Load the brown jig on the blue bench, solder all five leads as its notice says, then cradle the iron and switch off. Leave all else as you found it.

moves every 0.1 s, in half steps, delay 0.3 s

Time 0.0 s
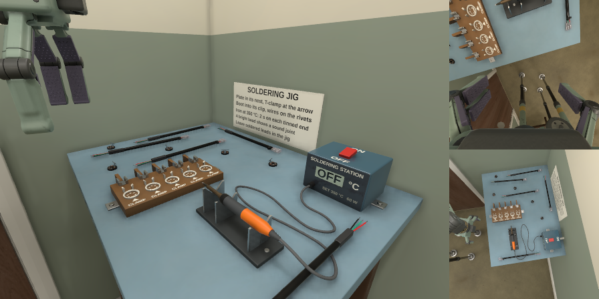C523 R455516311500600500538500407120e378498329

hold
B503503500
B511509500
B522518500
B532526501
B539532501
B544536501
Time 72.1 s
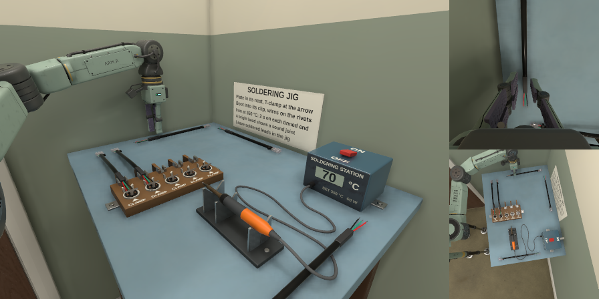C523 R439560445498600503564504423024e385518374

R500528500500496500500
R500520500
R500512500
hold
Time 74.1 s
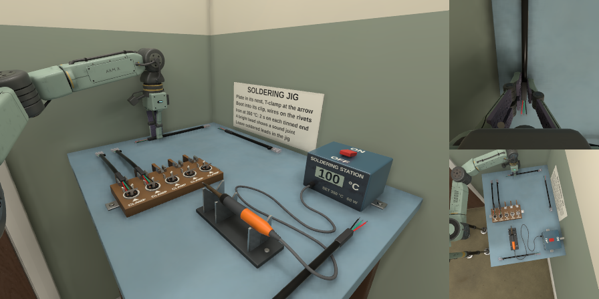C523 R439565445498600503566504425010e384521374

R552462424500466500500e491474488
R559472411500462500500e493474489
R561476411498462499500e498478492
R553482422497462498500e503480495
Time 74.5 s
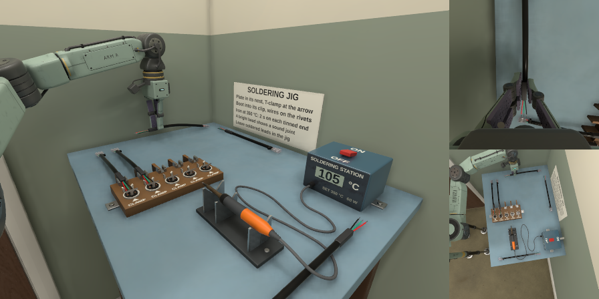C523 R443555438498600502573503432010e384515373

R542486436497462498500e505482496
R534490450497460498500e505484496
R527494462499460497500
R523494469499460497500
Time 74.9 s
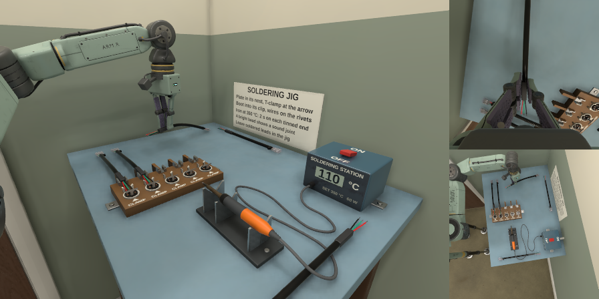C523 R455550420497600502589503455010e384509371

R519494472498462499500
R519496472498462499500
R518496473500462500500e503482495
R518494473501462498500e502476492
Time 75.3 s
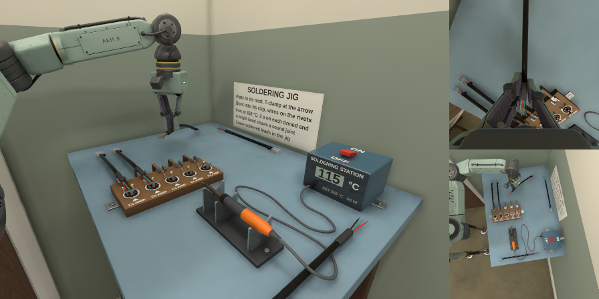C523 R462548411498600501599502483010e384506370

R519496472501462498500
R519496472500462500500
R519496472500460500500
R519498472499460497500
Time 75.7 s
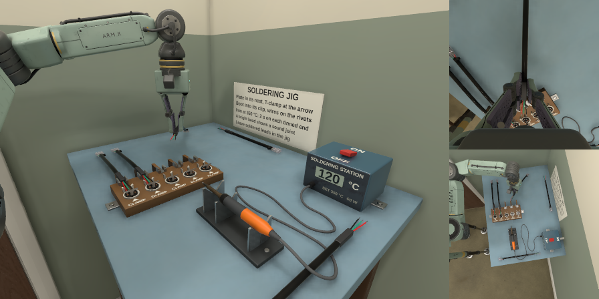C523 R466547405499600500599501512010e385502369

R519500472499462497500e504508505
R519502472500462500500e507510508
R518510473500464500500
R513532482500476500500
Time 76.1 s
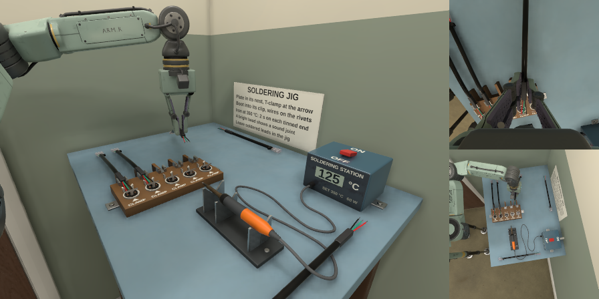C523 R470546399499600500592501540010e386499368

R505554491500488500500
R501552498500494500500
R500534500
R500516500
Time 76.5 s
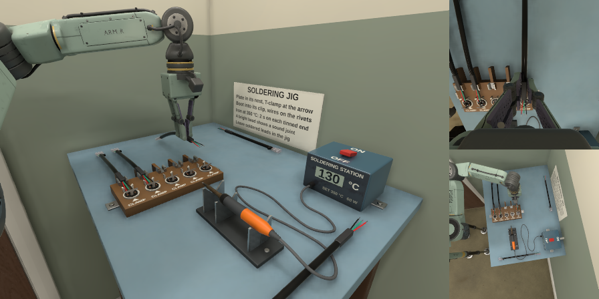C523 R473549394500600500579500561010e387500369

R500506500
hold
hold
hold
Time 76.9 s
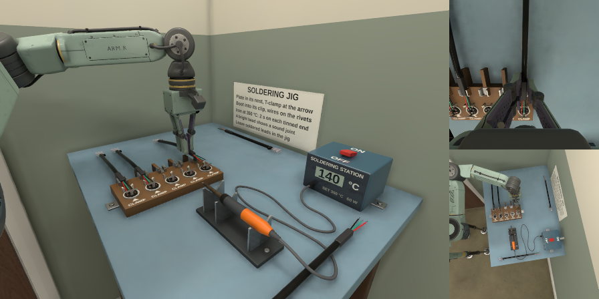C523 R473557394500600500578500563010e387504370

R500508500
R499516502e497500498
R499516502
R500508500501500498510
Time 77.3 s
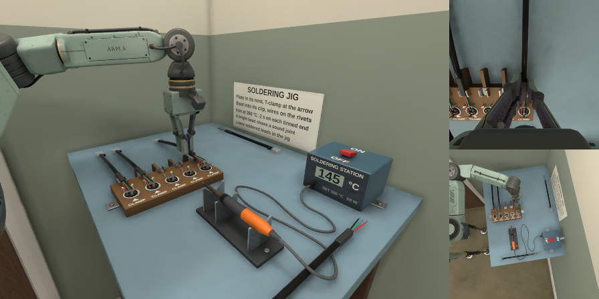C523 R473557394500600500578500563010e387504370

R500502500501500498507
hold
hold
hold
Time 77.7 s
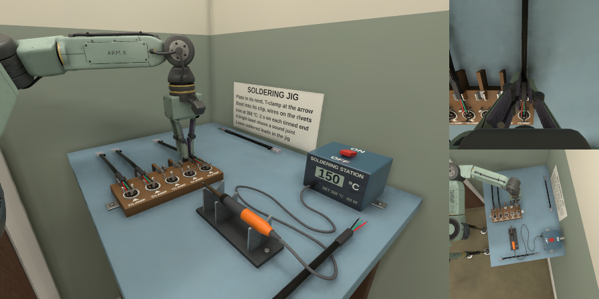C523 R473560394500600500578500563013e386504370

R501490498
R504482498
R506482494
R508486491500500500483
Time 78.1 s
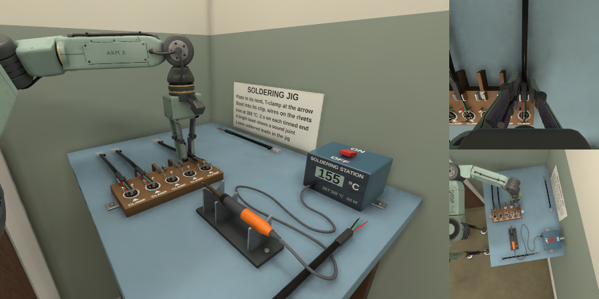C523 R473560394500600500578500563017e386504370

R512492484
R517498480
R515506483
R508512491
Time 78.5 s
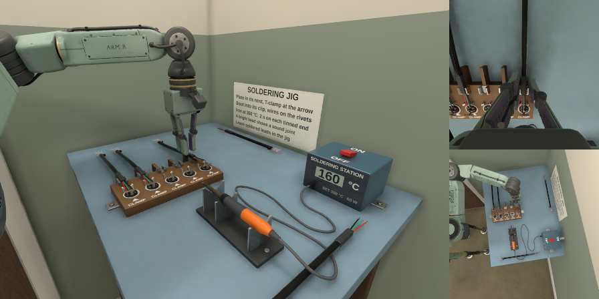C523 R474557393500600500578500563017e387503370

R503516495
R503518499
R502520501
R500524500
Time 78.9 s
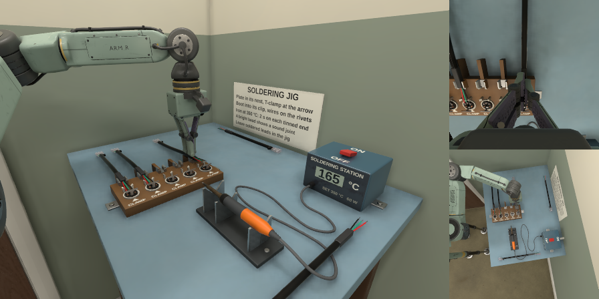C523 R477558389500600501578500563000e389503371

R500524500
hold
hold
R500508500499500502510
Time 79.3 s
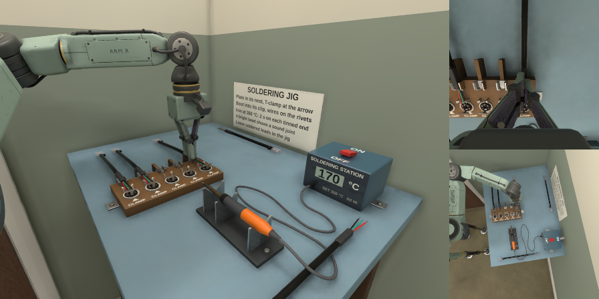C523 R477559389501600501578499563000e388504371

R502496501499500502504e502490497
R500494500
hold
hold
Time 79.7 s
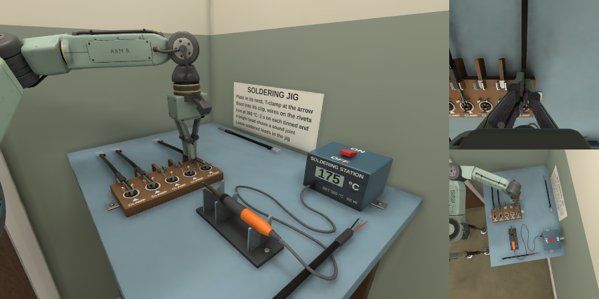C523 R477559389500600500578500563000e389504371

hold
R500498500
hold
hold
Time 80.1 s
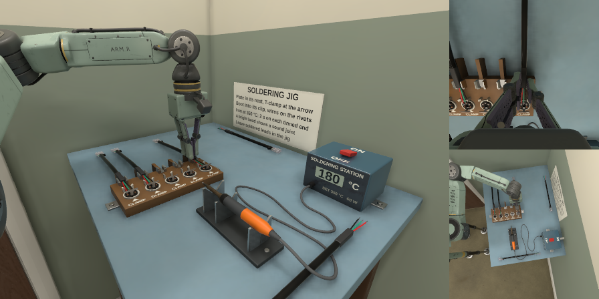C523 R477558389500600500578500563010e389503371

hold
R500496500
R500484500e500484500
R500466500e500468500
R500452500e500458500
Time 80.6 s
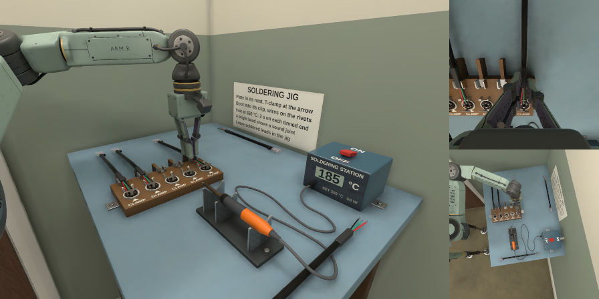C523 R477558389500600500578500563010e389502371

R500450500e500456500
R500454500e500456500
R500458500e500458500
R500468500e500462500
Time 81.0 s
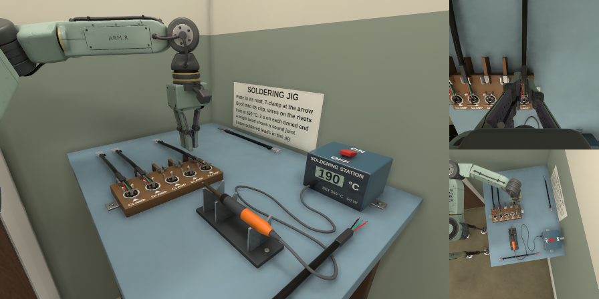C523 R477551389500600500578500563010e389497371

R500482500e499472502
Re499488502
hold
hold
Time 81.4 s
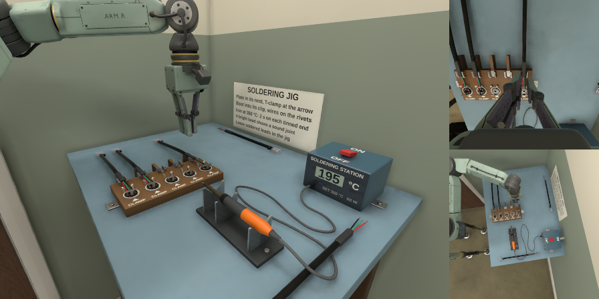C523 R477542389500600500578500563010e389488371

hold
R505500512500500500514
R512506528501500498500
R523514553
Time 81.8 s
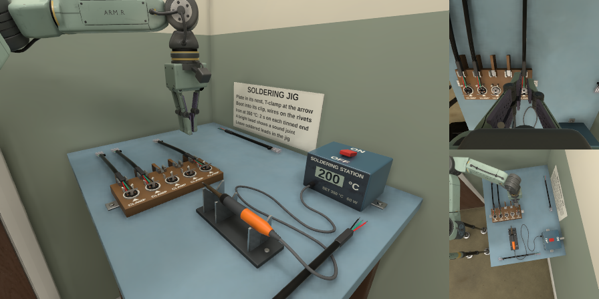C523 R477542389500600500578500563010e389486371

R531520574502500497500
R539524592e548522525
R539526599505500496500e553520524
R541526600505500496500e558524524
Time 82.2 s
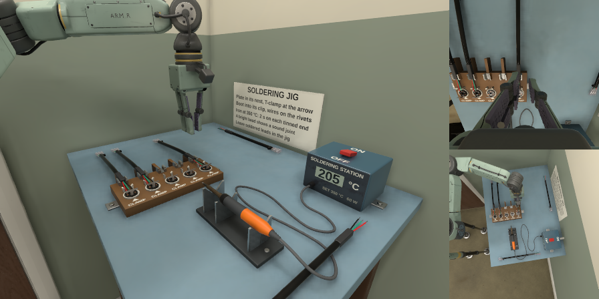C523 R480543395500600501578499563022e392488373

R543526601505500496500e563526523
R543528604505500496500
R543528601505500496500
R542526603505498496500
